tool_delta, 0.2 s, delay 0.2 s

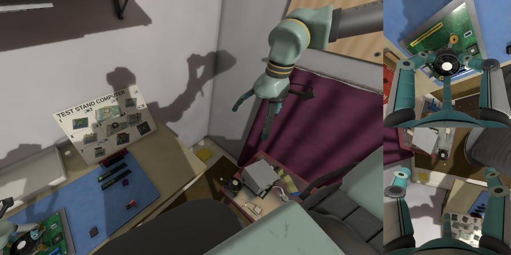R 220 329 374, 0 100 0, -90 0 -43, 142, tips 0 -82 147, 71 41 147, -71 41 147. L -531 596 72, 0 100 0, 76 0 65, 51, tips 0 33 146, 29 -17 146, -29 -17 146. Base. Camera 1475, 0 71 70, 100 0 0

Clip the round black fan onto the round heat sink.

R500500500 L501500503501500500484t500486495i482511493m518510493 B500500500
